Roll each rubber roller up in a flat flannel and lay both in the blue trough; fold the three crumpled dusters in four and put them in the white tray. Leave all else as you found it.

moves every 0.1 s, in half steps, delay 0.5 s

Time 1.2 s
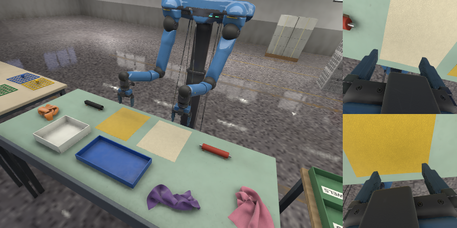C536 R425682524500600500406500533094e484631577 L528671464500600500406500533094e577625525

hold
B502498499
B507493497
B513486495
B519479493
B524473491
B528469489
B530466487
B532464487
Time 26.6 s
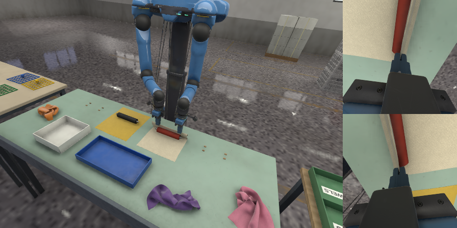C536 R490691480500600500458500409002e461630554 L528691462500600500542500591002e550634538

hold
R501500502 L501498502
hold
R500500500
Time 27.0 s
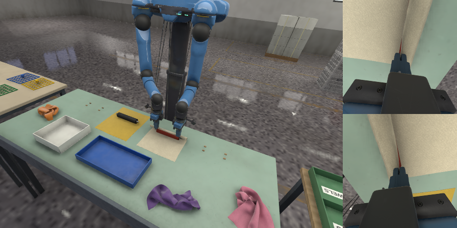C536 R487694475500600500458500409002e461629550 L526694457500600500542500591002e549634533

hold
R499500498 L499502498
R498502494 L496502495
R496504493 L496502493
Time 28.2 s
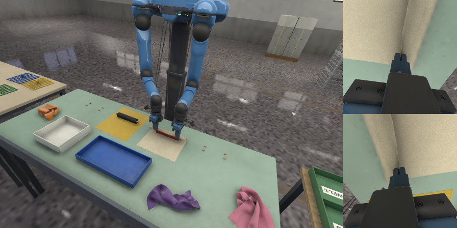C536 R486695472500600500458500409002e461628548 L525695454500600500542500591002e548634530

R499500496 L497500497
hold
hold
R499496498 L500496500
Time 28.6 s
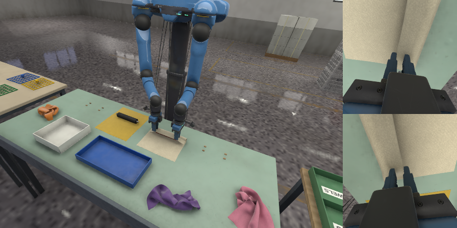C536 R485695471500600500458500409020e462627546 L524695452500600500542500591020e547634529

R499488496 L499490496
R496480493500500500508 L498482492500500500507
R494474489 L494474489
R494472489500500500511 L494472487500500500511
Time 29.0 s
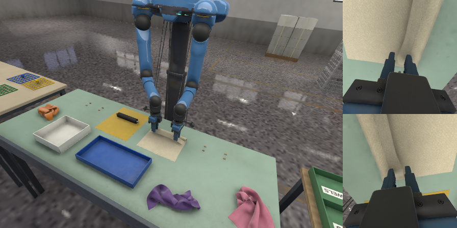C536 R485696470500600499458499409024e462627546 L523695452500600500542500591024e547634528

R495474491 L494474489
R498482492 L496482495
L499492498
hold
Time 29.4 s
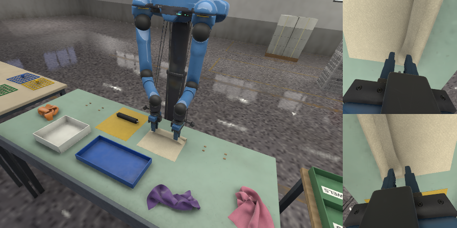C536 R485693469500600499458499409024e461627546 L523693451500600500542500591024e547634527

hold
hold
hold
hold
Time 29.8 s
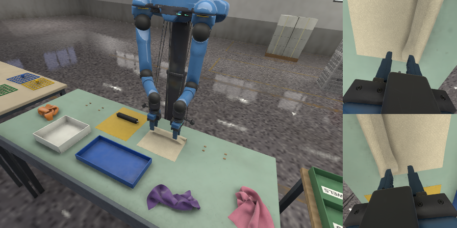C536 R484688467500600499458499409035e461626544 L522688449500600500542500591035e546634525

R484500522 L494500513500500500497
R469500546 L486502528
R460500559 L481504540
R458500564 L479504545
R454502572 L478504547500500500490
R450502573502500499497 L476504548500500500488
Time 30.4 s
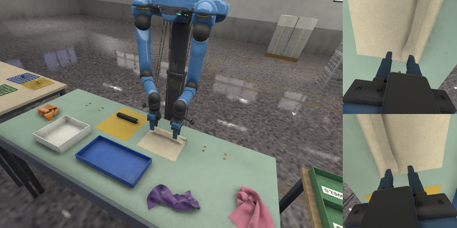C536 R484688467500600499458499409035e462626544 L522688449500600500542500591035e546634525

R448502574 L477506545
R446504574501500502500 L479508545501500502497
R446504574 L479506540
R446502572 L482506535
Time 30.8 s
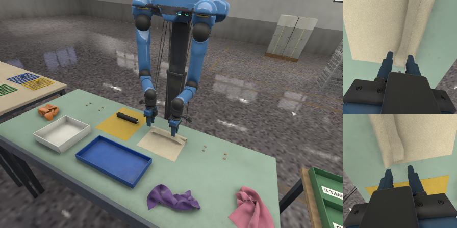C536 R476688478500600499458499409035e457631557 L518689456501600500542500591032e548634531

R444502569 L488506527
R445504562 L492506515
R445504556 L496506506
R442506555 L501506502
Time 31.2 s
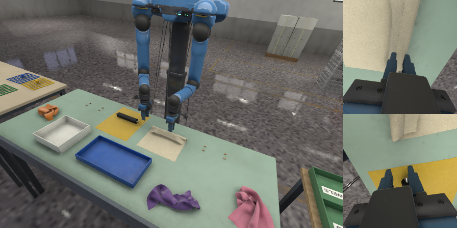C536 R464688495501600500458500409033e452634574 L513690467500600500542500591017e551634537

R438506556 L502506499
R434506555 L500506500
R433508553 L500504500
R437510552 L500504500
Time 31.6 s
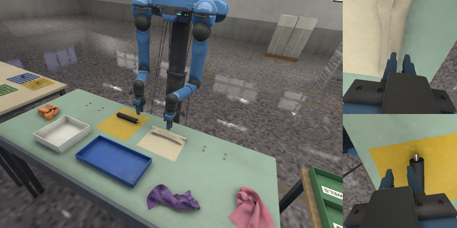C536 R452689510500600499458500409032e451634590 L510691473500600499542500591017e553634540

R441510546 L500506500
R446512541 L500506500
R455512536 L500508500
R464514531 L500508500
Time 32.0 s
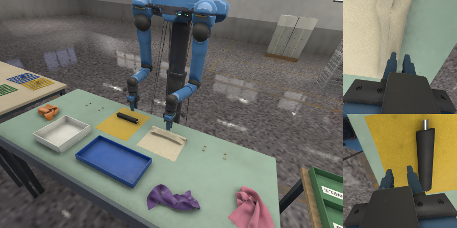C536 R438690522501600499458500409032e456632601 L510693473500600500542500591017e553634540

R474518523 L500510500
R485520518 L500512500
R492512509
hold
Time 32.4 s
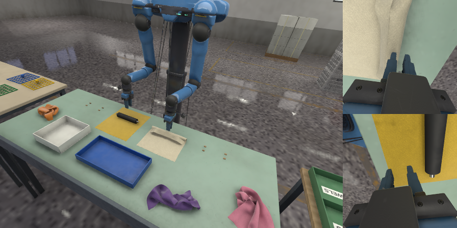C536 R426692532501600499458500409032e465630603 L510694473500600500542500591017e553634540

hold
hold
hold
hold
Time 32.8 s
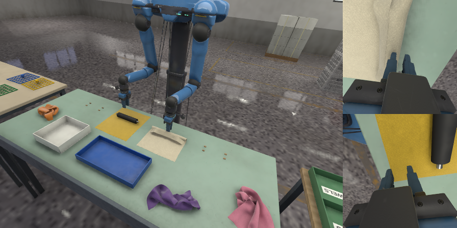C536 R419696538500600499458500409032e468630601 L510696473500600500542500591017e553634540

hold
hold
hold
hold
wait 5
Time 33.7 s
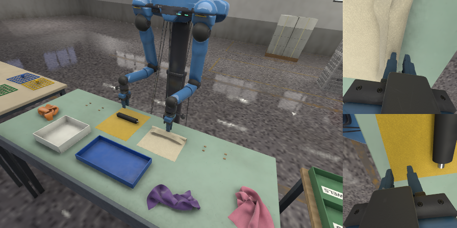C536 R419697539500600500458500409032e468630601 L510696473500600499542501591017e553634540

L499502496
L498500492
L494500487
L492500482
L491500480
L489500480
L489500480
L492500482
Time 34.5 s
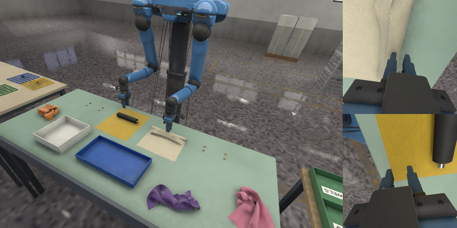C536 R419697539500600500458500409032e468630601 L510696472500600500542500591017e552634540

L492500482
L490500482
L490500482
L491500480
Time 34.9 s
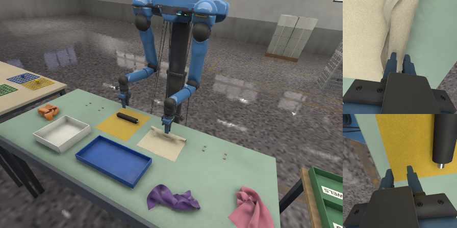C536 R419697539500600500458500409032e468630601 L507696467500600500542500591017e550634536

L491498480
L492498482
L492498482
L491500480
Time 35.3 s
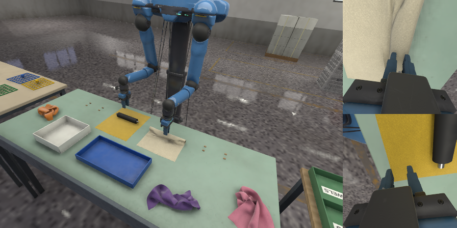C536 R419697539500600500458500409032e468630601 L505696463500600500542500591017e548634532

L491500480
L490498482
L490498482
L492500482
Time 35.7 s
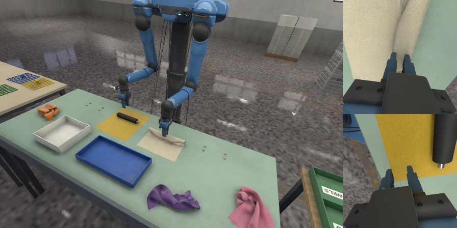C536 R419697539500600500458500409032e468630601 L504696459500600500542500591017e545634528

L493500484
L494500487
L498502492
L498500494
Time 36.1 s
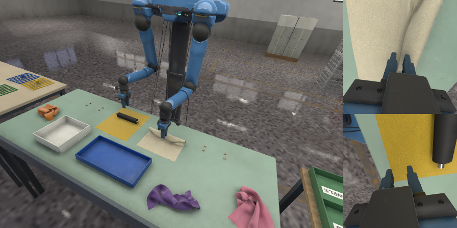C536 R419697539500600500458500409032e468630601 L501696454500600500542500591017e543633524

hold
hold
L500500500
hold
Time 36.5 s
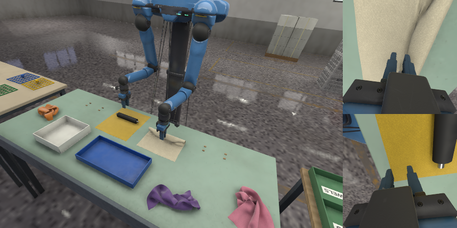C536 R419697539500600500458500409032e468630601 L500696451500600500542500591017e541633520

L500498500
L500492500
L500486500
L499486498
L501488502
L507492515
L515498533500500500503
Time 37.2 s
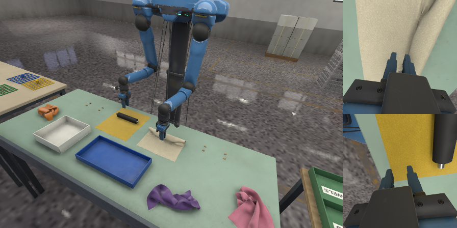C536 R419697539500600500458500409032e468630601 L500696451500600500542500591017e540633520

L523500551
L528500560500500500505
L527500556
L521502544
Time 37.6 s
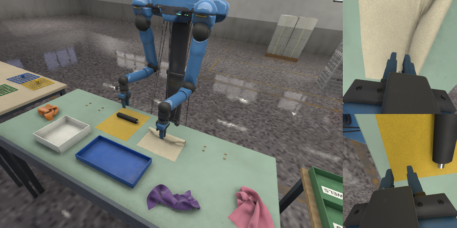C536 R419697539500600500458500409032e468630601 L500693451500600500542500591017e540633520

L512508523
L505514509
L501518502
L501518502
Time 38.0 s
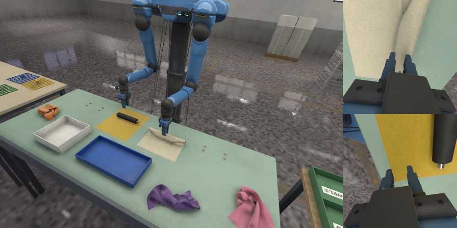C536 R419697539500600500458500409032e468630601 L504693461500600499542501591022e546634529

L499508498
L498504494
L493504485
L491502480
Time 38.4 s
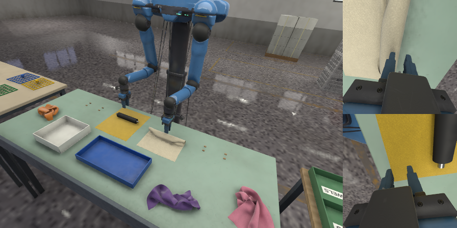C536 R419697539500600500458500409032e468630601 L507694467500600499542501591022e550634535

L491502480
L489502480
L491502480
L492502482
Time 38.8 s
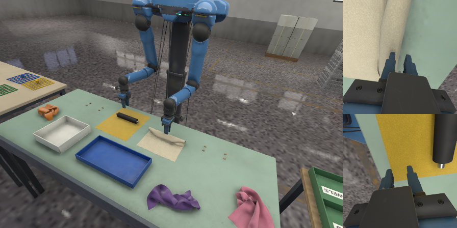C536 R419697539500600500458500409032e468630601 L507696466500600499542501591022e549634534

L490502482
L489502480
L491504478
L491504480
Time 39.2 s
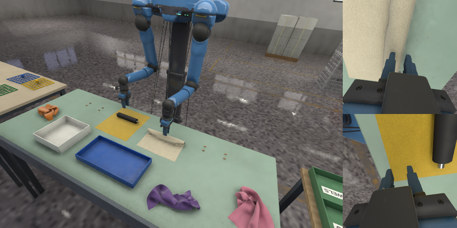C536 R419697539500600500458500409032e468630601 L505696462500600499542501591022e547634530

L492502482
L491504480
L491504478
L491504478
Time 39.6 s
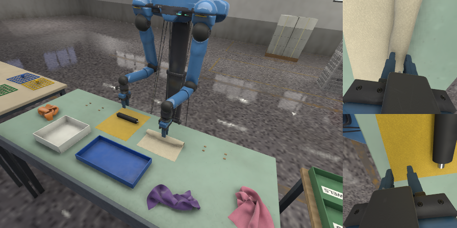C536 R419697539500600500458500409032e468630601 L503696458500600500542500591022e544634526

L491504480
L492504482
L492504482
L492502482
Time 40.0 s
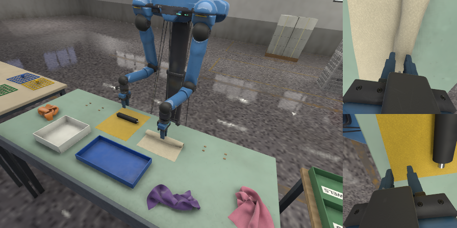C536 R419697539500600500458500409032e468630601 L501696454500600500542500591022e542633522

L492502482
L490502482
L491502484
L494502487
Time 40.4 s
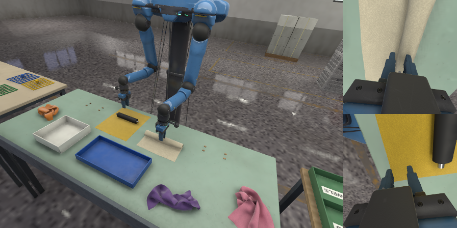C536 R419697539500600500458500409032e468630601 L499696449500600500542500591022e539632518

L497500490
L498500492
hold
hold
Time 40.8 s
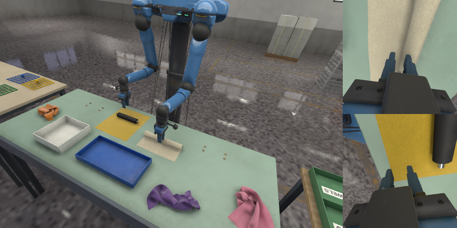C536 R419697539500600500458500409032e468630601 L497696445500600500542500591022e537631514

hold
L500492500
L500484500
L500484500
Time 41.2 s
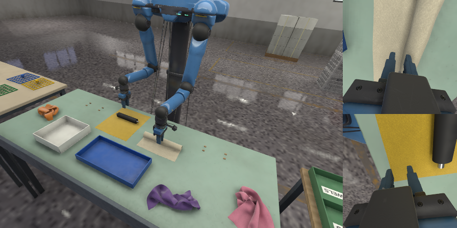C536 R419697539500600500458500409032e468630601 L496697443500600500542500591022e536630511

L501486504
L510492524
L521498546
L527500556
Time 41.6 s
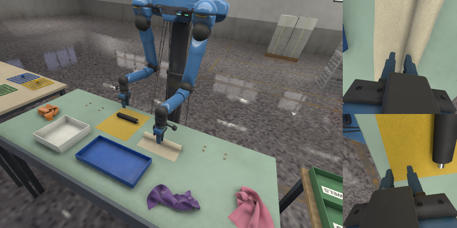C536 R419697539500600500458500409032e468630601 L496696442500600500542500591022e536630511

L527500556
L518506536
L506514513
L501518502
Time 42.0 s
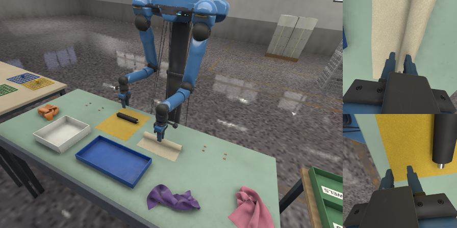C536 R419697539500600500458500409032e468630601 L497693446500600500542500591022e537631514

L500518500
L499510496
L498502492
L494502489
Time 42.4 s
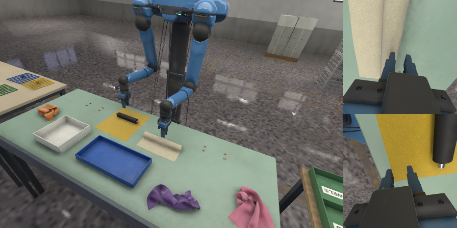C536 R419697539500600500458500409032e468630601 L502694455500600499542501591022e543634524

L493502484
L492502482
L491502480
L492502482
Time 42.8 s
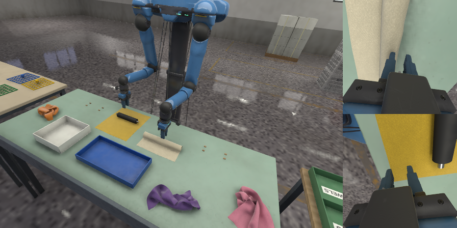C536 R419697539500600500458500409032e468630601 L502696455500600499542501591022e543633524

L493502484
L493502484
L492502482
L489504480
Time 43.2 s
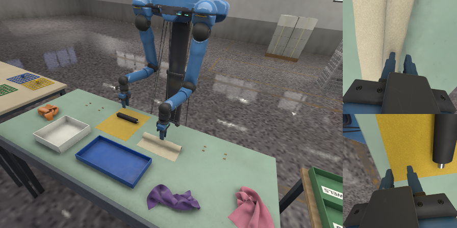C536 R419697539500600500458500409032e468630601 L500696451500600499542501591022e541633521

L490504482
L492504482
L492506482
L490502482
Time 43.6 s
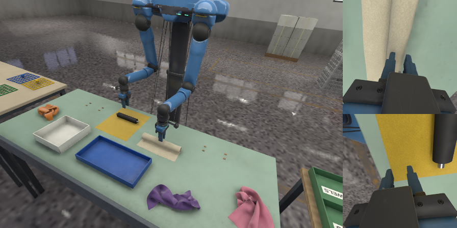C536 R419697539500600500458500409032e468630601 L498696448500600499542501591022e539632517

L491498484
L492500482
L491500480
L489502480
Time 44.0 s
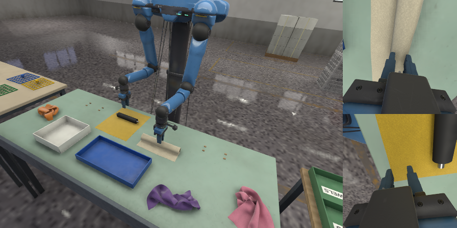C536 R419697539500600500458500409032e468630601 L497697444500600500542500591022e537631513

L490502482
L492504482
L492504482
L490504482
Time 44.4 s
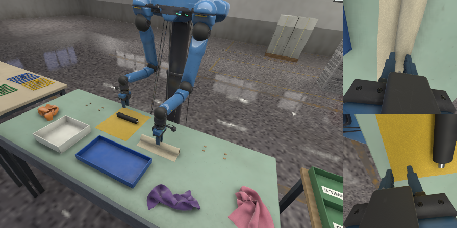C536 R419697539500600500458500409032e468630601 L495696439500600500542500591022e534629509

L491504484
L493504485
L494504487
L495504491
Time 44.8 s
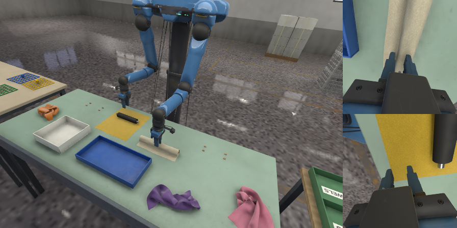C536 R419697539500600500458500409032e468630601 L493696436500600500542500591022e532628505

L496504495
hold
L500504500
hold
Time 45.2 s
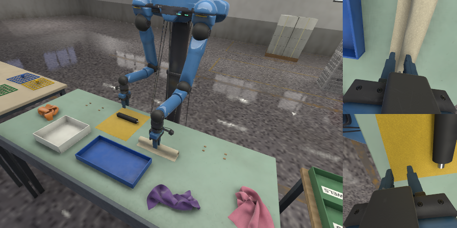C536 R419697539500600500458500409032e468630601 L491696432500600500542500591022e530626501

hold
L501496502
L500488500
L497484499
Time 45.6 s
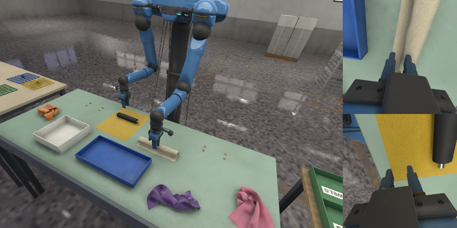C536 R419697539500600500458500409032e468630601 L490696431500600500542500591022e529625499

L501486502500500500495
L508492518
L516496535500500500490
L520498542
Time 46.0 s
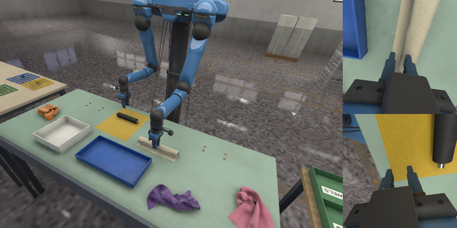C536 R419697539500600500458500409032e468630601 L490696431500600500542500591022e529625500

L520500542
L513506527
L506512511
L501516504
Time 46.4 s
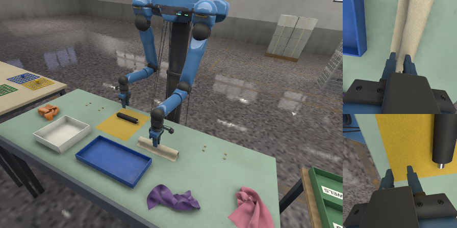C536 R419697539500600500458500409032e468630601 L491693433500600500542500591013e530626501

L500516500
L499510496
L498502492
L494500489
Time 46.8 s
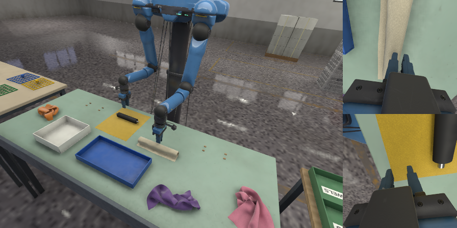C536 R419697539500600500458500409032e468630601 L495694440500600499542501591012e535630509

L493500484
L492502482
L492502482
L492502482
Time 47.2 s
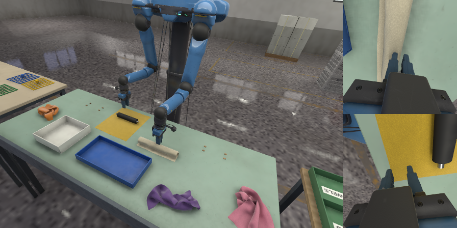C536 R419697539500600500458500409032e468630601 L495696440500600500542500591012e535630509

L492502482
L493502484
L493502484
L493502484
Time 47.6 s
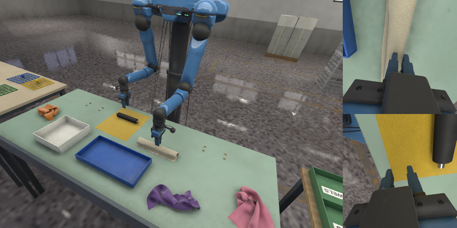C536 R419697539500600500458500409032e468630601 L493696436500600500542500591012e533628506

L492500482
L492500482
L490500482
L490502482
